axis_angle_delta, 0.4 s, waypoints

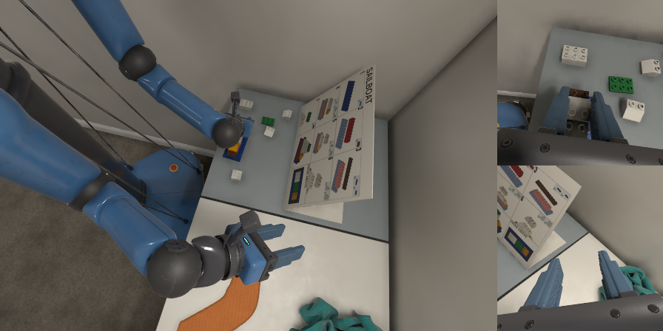R 491 -373 1027, 86 13 -50, 39 -78 48, 50. L 452 62 820, 28 66 -70, 92 -39 0, 31. Base. Camera 387 -413 1512, 9 40 -91, 99 -11 5

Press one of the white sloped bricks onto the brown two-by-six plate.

right position: 0.0 0.0 0.0
left position: -0.1 0.1 -0.9; rotation: -0.79 0.57 -0.24 0.1; gripper: 0.0
base: 0.0 0.0 0.0
